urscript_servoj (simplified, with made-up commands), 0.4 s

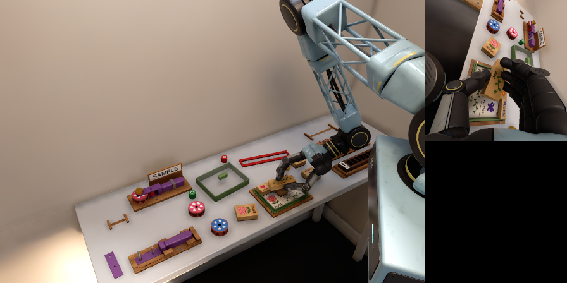R joints 45 75 -28 120 -83 -81 43, 369 -322 111, 67 41 -61, 73 -51 46, 21, tips 0 -23 176, 30 16 177, 0 21 178, -30 23 179. Torso joints 778. Base. Camera 302 582 915, 29 -76 -59, -94 -35 0
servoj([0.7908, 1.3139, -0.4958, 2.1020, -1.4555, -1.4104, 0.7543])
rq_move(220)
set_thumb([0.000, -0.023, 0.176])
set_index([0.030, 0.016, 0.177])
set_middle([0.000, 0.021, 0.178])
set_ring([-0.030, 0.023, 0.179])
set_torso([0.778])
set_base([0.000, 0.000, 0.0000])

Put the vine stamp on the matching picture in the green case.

servoj([0.8245, 1.4109, -0.5770, 1.8931, -1.7141, -1.4530, 0.7238])
rq_move(245)
set_thumb([0.000, -0.017, 0.174])
set_index([0.030, 0.017, 0.177])
set_middle([0.000, 0.020, 0.178])
set_ring([-0.030, 0.014, 0.176])
set_base([0.000, 0.000, -0.0003])
